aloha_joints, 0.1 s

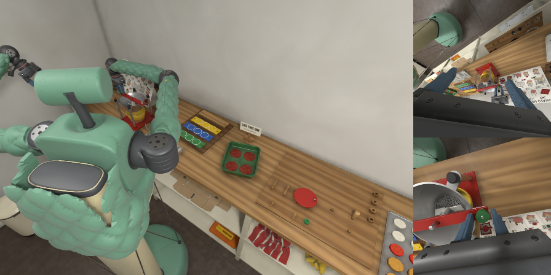R joints 92 -10 -95 61 -86 86 -83, 806 350 220, 0 0 -100, 44 90 -1, 38. L joints 111 99 -89 111 117 -98 -55, 519 640 423, 12 -41 -90, 96 29 0, 110. Torso joints 761. Base. Camera -454 -516 1098, 70 13 -70, 17 -99 -1
[1.934, 1.731, -1.547, 1.940, 2.035, -1.706, -0.961, 1.00, 1.604, -0.166, -1.653, 1.071, -1.502, 1.505, -1.451, 0.35, 0.761, 0.000, 0.000, 0.000]

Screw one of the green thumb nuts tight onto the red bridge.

[1.934, 1.731, -1.547, 1.940, 2.035, -1.706, -0.961, 1.00, 1.600, -0.166, -1.647, 1.071, -1.511, 1.512, -1.913, 0.35, 0.761, 0.000, 0.000, 0.000]
